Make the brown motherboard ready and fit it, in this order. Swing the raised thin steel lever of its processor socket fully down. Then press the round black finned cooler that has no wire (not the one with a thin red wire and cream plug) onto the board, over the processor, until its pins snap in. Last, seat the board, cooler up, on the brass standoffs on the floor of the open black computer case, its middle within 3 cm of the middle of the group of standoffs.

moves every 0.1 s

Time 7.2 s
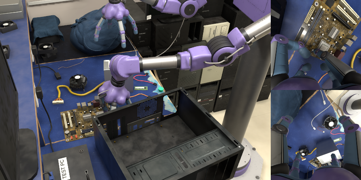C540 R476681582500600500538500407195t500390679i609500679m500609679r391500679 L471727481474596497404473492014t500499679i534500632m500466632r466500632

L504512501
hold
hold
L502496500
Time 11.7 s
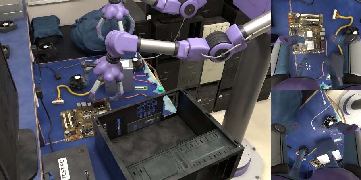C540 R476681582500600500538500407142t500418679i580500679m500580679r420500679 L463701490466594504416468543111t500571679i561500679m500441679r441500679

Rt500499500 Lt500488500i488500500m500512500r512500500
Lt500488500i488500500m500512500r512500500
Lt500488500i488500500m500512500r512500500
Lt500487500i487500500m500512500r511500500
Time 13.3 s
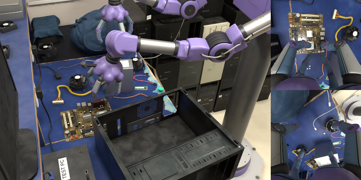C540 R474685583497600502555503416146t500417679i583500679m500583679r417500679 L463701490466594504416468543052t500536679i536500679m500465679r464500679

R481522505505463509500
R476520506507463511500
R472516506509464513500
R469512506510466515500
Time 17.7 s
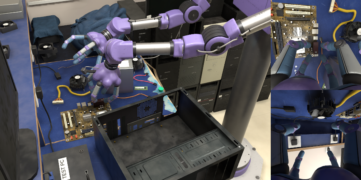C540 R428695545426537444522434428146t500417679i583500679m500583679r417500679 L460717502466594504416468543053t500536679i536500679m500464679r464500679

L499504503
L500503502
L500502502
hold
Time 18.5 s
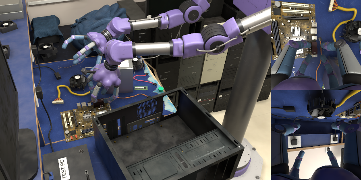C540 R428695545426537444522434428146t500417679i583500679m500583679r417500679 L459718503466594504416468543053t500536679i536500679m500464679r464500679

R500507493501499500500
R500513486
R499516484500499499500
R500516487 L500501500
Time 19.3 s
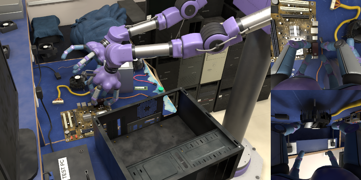C540 R428706538428538442523434428146t500417679i583500679m500583679r417500679 L459723503466594504416468544053t500536679i536500679m500464679r464500679

R501514500 L501510500
R501513500 L501510500
R500508499
hold
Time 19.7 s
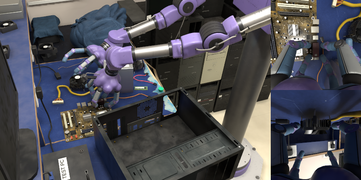C540 R428710539428538442524434428146t500417679i583500679m500583679r417500679 L460726503466594504416468543052t500536679i536500679m500465679r464500679

L500501500
Rt500508500i494500500m500494500r506500500 Lt500496500i495500500m500504500r505500500
Rt500514500i488500500m500488500r512500500
Ri488500500m500488500r512500500 Lt500496500i495500500m500505500r505500500
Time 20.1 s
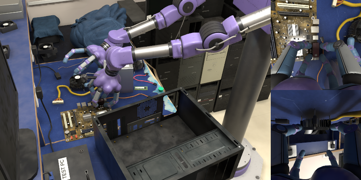C540 R428710539428538442524434428129t500427679i575500679m500575679r425500679 L460726503466594504416468543045t500533679i532500679m500468679r468500679

Ri488500500m500488500r512500500 Lt500496500i495500500m500505500r505500500
Rt500492500i499500500m500499500r501500500 Lt500496500i495500500m500505500r505500500
Rt500495500i495500500m500497500r503500500 Lt500496500i494500500m500505500r505500500
Rt500500499i491500499m500494499r506500499 Lt500496500i494500500m500500499r505500500
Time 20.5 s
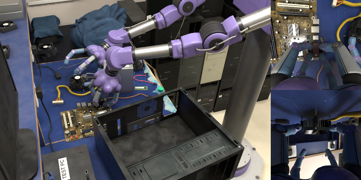C540 R428710538428538441524434428126t500423679i572500679m500569679r431500679 L460726503466594504416468543037t500528679i527500680m500472680r473500679

Ri492500499m500494499r506500499 Lt500501500i499500500r505500500
Rt500508500i487499499m500490499r510500499 Lt500497498i495500497m500507497r505500497
Rt500510500i486499499m500489499r511500499 L500500500t500494497i490501495m500512496r509500495
Rt500511500i485499499m500489499r511500499 Lt500492497i487501494m499513495r511500494
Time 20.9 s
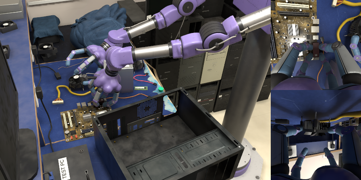C540 R428711539428538442524434428109t500428679i564503679m500557678r443500678 L460726503466594504416468543034t500527678i525499679m501473678r475501678

Rt500513499i484497498m500490499r510500499 Lt500494498i491501496m499509497r508499496
Rt500514499i485494498m500492499r508500499 Li493501496m499509496r508498496
Rt500513498
Ri487491497m500496499r504500499 Li493502497
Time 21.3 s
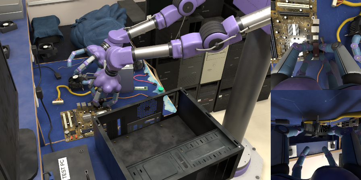C540 R428711539428538442523434428096t500432679i561505679m500548677r452500677 L460726503466594504416468543034t500527679i524498678m501473679r476502678

R500500501t500508499i491491499m500503501r497500501
R500500507t500506499i493491499m500505501r495500501
R501501515t500505500i494492500m500507502r493500502 Li494503497m498510496r507497497
R504500519t500504500i495493499m500505501r495500501
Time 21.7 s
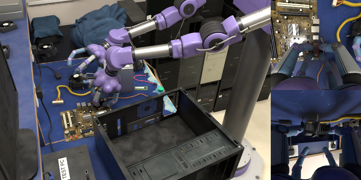C540 R428711542428538442523434428102t500431679i563503679m500553678r447500678 L459726503466594504416468543034t500527679i524499678m501473679r475501678

R508500521m500504501r496500501
R514500523t500508499i490494498m500498499r502500499
R518500525t500511498i484494497m500493498r507500498
R521500525t500513499i482494497m500490498r510500498 Lt500494497i494504497m498510495r507496496
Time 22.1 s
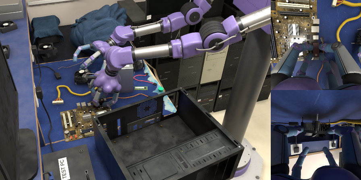C540 R435711552428538442523435428098t500432679i562503679m500550677r450500677 L459726503466594504416468543034t500527679i524499678m501474679r475501679

R520500525t500512499
R520500524t500510499i487492497m500499500r501500500
R520499524t500507499i491491498m500505501r495500501
R521500525t500506499i493492498m500507501r493500501
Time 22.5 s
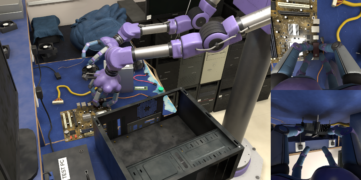C540 R443711563428538443523435428097t500432679i561504679m500549677r451500677 L460726503466594504416468543034t500527679i524499678m501474679r475501678

R520500524t500505499i494493499m500507501r493500501
R517500521t500504499i494494499m500505501r495500501 Li495505498m497510495r506496497
R513500517
R508500510t500509499i489494498m500497500r503500500
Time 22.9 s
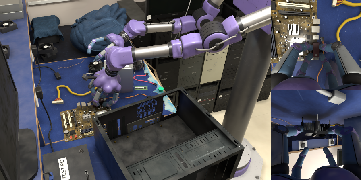C540 R450711571427538442523435428103t500431679i563503679m500554678r446500678 L460726503466594504416468543034t500527679i524499678m501474678r475501678

Rt500512499i484493497m500492498r508500498
Rt500512499i482493497m500491498r509500498
Rt500510499i485493497m500496499r504500499
Rt500508499i489492498m500502501r498500501
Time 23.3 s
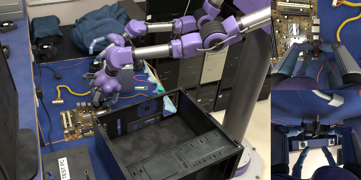C540 R450711572428538442523434428094t500433679i561505679m500546676r454500676 L460726503466594504416468543034t500527679i524499678m501474678r475501678

Rt500506500i492492499m500506502r494500502
Rt500505499i494493499m500507501r493500501
Rt500504500i495493499m500506501r494500501
Ri495496499 Lt500493497m496511495r507495497
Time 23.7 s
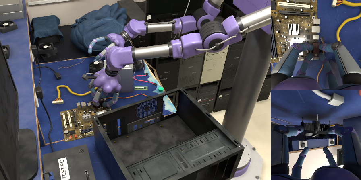C540 R450711572428538442523434428102t500432679i563503679m500554678r446500678 L460726503466594504416468544034t500527679i524499678m501474678r475501678

Rt500502500i497498500m500499500r501500500 Lt500488494i487505494m496518491r513495494
Rt500499500i499501500m500497500r503500500 Lt500484491i482505490m496523487r519496490
Rt500498500i501500500m500500499r500500499 Li482505490m496524486
Rt500496500i503500500m500503500r497500500
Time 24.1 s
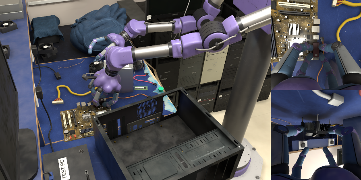C540 R450711571428538442523434428103t500430679i565504679m500553678r447500678 L460726503466594504416468543033t500526678i523499678m501474678r477501678

Rt500487500i513498500m500521501r479500501 Lr517495491
Rt500485500i519497499m500526501r474500501
Rt500493500i516496499
Rt500501500i506498500
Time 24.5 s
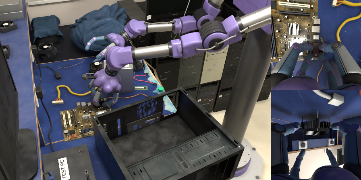C540 R450711571428538442523434428141t500417679i583501679m500578679r422500679 L460726503467594504416468544033t500526678i523499678m501474678r477501678

Ri499499500r496500500
hold
Rm500501500 Li483506491m495525486
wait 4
R500499500 Lt500483491i481506490m494527484r519495490
Lt500481489i478506487m494530481r522495487
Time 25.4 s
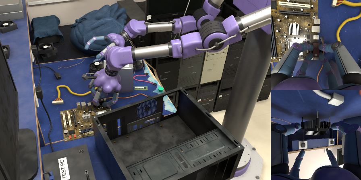C540 R450711571428538442523434428140t500420679i581500679m500580679r420500679 L460726503466594504416468544033t500526678i523499678m501474678r477501678

Lt500479488i475506485m494533479r525495485
hold
Lm494533478r525494485
R500497500501502497500 Lt500482490i480506489m494529482r520494489
R499494499503504493500 Lt500485492i484506492m493525485r516494492
R499495498504506490500
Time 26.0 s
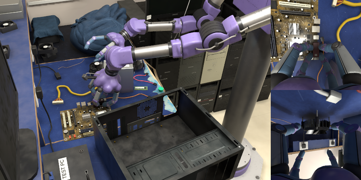C540 R450710572428542445518435426140t500420679i581500679m500580679r420500679 L460726503467594504416468544033t500526678i523499678m501474678r477501678

R499499498505507487500 Lt500483491i481506490m493528483r518494490
R498501499506507486500 Lt500481489i478506488m493531481r522494487
R498501499506508486500 Lt500479488i475506486m493533478r525494485
R498502498506508486500 Lm493534478
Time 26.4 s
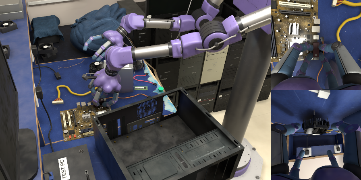C540 R450711571432559456498439421140t500420679i581500679m500580679r420500679 L460726503467594504416468544033t500526678i523499678m501474678r477501678

R498503498506508486500t500502500i498500500m500497500r502500500
R498503498506508485500t500512500i488500500m500488500r512500500 L499499500
R500503499506508485500i488500500 L499498500501501501500
R500503499506508486500i495500500m500495500r505500500 L499497499502501501500
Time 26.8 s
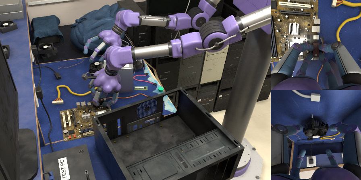C540 R450713571443576469476449418122t500429679i572500679m500571679r429500679 L459726503466594504416468544032t500526678i523499678m501474678r477501678

R500504499506508486500t500499500i499500500m500499500r501500500 L500497499503500501500t500482490i481507489m493530481r520493489
R500504498506508485500t500506499i490500499m500489499r510500499 L500496499503500502500t500484491i484507491m492527483r516493491
R500504498506508485500t500501500i498500500m500498500r502500500 L501496499503500502500t500485492i485507492m492526484r515493492
R499504499507507486500i499500500 L501496498503500501500
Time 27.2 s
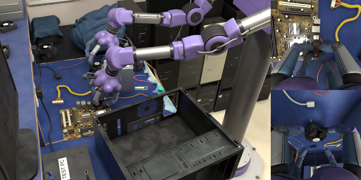C540 R450715571457589483457463418110t500434679i565500678m500564678r435500679 L460724503465593507417465543033t500526678i523500678m501474678r477501678

R499504499506507486500t500498500 L499495498503500501500t500483491i482507491m492528483r518493490
R500503499505507488500i501500500 L500496499503500501500t500481489i479507488m493531480r521493488
R501503499504505490500m500501500 L500497499503500501500t500480488i478507487m493532479r522493487
R501502500503503494500 L500497499t500484491i484507491m492527483r516492491
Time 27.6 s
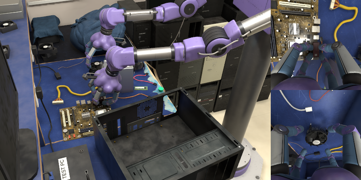C540 R451717571472596493444478420116t500432679i567500679m500567679r432500679 L460723502464593510417463542033t500526678i523500678m501474678r477501678

L500497500501500501500t500482489i481507489m492530481r519493489
R500500500 Lt500480488i478507487m493533479r522493487
L500500501t500478488i476507486m493534477r524493486
hold
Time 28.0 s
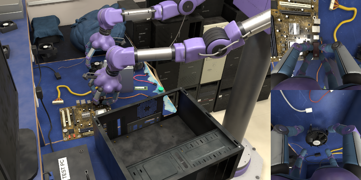C540 R451717571474596495442480421116t500432679i567500679m500568679r432500679 L460722502464593511417463541032t500526678i523500678m501474678r477501678

Rt500502500i498500500m500498500r502500500 L500499500501500501500
R499504499500498499500t500505500i495500500m500495500r505500500 L501499500501501501500
R498510497500495499500t500505500 L502500500501502501500
R498513497500495500500t500502500i498500500m500498500r502500500 L504500501500504501500
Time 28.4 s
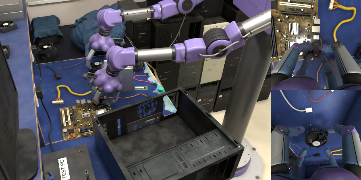C540 R450719571475597494445481419108t500436679i564500679m500564679r436500679 L460722502464592511418462542032t500526678i523500678m501474678r477501678

R499513499t500508499i489500498m500489498r512500498 L506500503500507501500
R499508500t500505500i495500500m500495500r505500500 L507500505501508501500
R500503500t500505500i496500500m500496500r505500500 L507500506501509501500t500478487m492535476r524492486
Rt500504501i497500501m500497501r504500501 L507501506500509501500
